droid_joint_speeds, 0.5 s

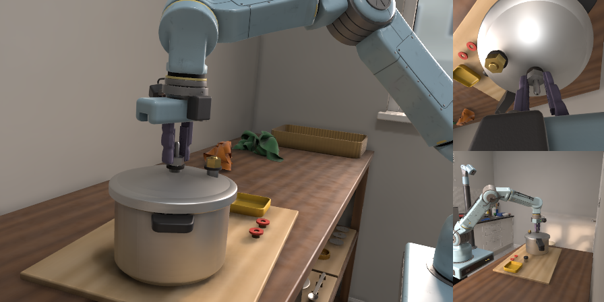R joints -7 39 45 79 -54 87 -135, 537 310 192, 1 0 -100, 28 96 0, 22. Torso joints 488. Camera 220 852 335, 40 -89 -21, -90 -42 8

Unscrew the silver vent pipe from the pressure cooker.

[0.00, 0.00, 0.00, 0.00, 0.00, 0.00, -0.01, 0.54, 0.000]
